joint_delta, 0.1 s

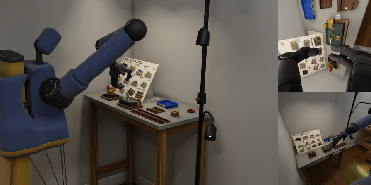R joints 142 34 -111 139 -61 -6 17, 631 -48 1032, 62 21 -76, -78 9 -62, 32, tips 0 -28 158, 15 27 160, -15 26 160. Torso joints 466. Base. Camera -837 -2288 1658, 56 79 -25, 82 -57 1

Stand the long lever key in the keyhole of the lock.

done
